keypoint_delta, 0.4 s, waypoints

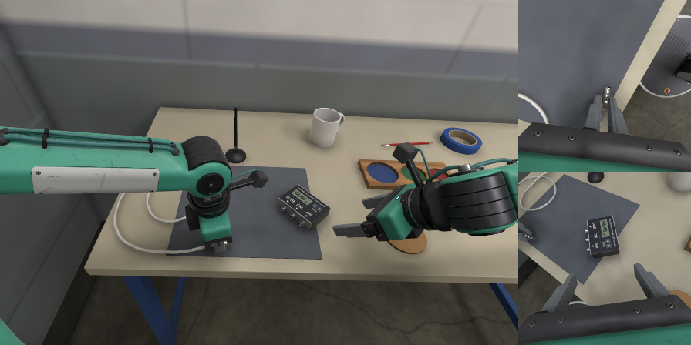R 213 432 349, -44 77 46, 73 0 68, 92. L -51 498 323, 7 100 2, 26 0 -97, 11. Camera 528, 4 68 73, 100 -6 0

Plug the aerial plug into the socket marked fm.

R501500501500500499500501499 L564489522497501515492501490
